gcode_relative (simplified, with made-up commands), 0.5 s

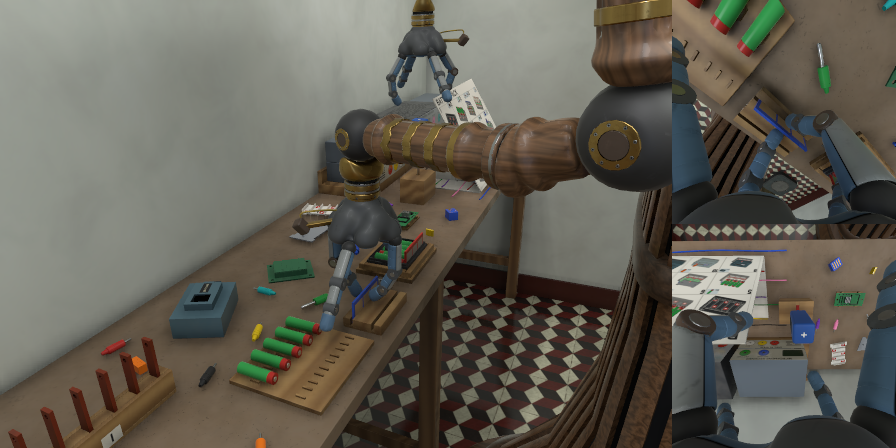R 517 -542 281, 0 0 -100, 71 71 0, 121, tips 0 -70 179, 146 0 158, 0 70 179, -146 0 158. L 394 95 45, 0 0 -100, 100 1 0, 13, tips 0 17 179, 146 0 158, 0 -16 179, -143 0 160. Base. Camera 34 820 513, 46 -80 -39, -88 -47 -5

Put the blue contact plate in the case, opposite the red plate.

T1 G91 G1 X0.0 Y0.0 Z0.0 A0.0 B0.0 C0.0 S120.8
T2 G91 G1 X0.0 Y0.0 Z0.0 A0.0 B0.0 C0.0 S0.0
T2 M100 (thumb) 0.0 -8.7 0.0
T2 M100 (middle) 0.0 8.0 0.0
T2 M100 (ring) 0.9 0.0 1.8
